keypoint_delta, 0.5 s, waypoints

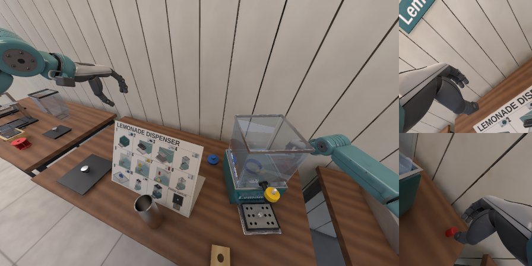R 452 522 429, 0 100 0, 12 0 99, 37, tips 15 21 125, 21 73 125, 4 73 126. L -286 201 436, 11 95 29, -35 31 -88, 52, tips 16 -13 124, 22 -80 126, 4 -80 125. Base. Head 6 40. Camera 603, 0 65 76, 100 0 0

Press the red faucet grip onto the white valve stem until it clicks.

R499528499500500498500500498t500499500i500500501m500500500 L500500500t500500499i500500500m500500500 B500500500
